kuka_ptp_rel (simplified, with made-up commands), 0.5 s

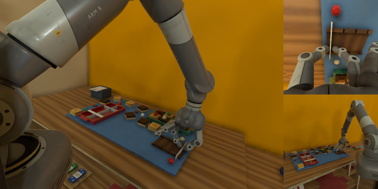R joints 57 40 -6 99 -4 49 -131, 335 -489 40, 2 3 -100, 64 76 4, 9, tips 0 -17 176, 30 123 159, 0 15 178, -30 124 157. Torso joints 710. Base. Camera -200 -232 437, 94 -10 -32, -8 -99 9

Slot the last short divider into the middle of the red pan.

GRIP(0.6)
SET_thumb({thumb_x 0.0, thumb_y 6.7, thumb_z 0.0})
SET_middle({middle_x 0.0, middle_y -5.8, middle_z 0.0})
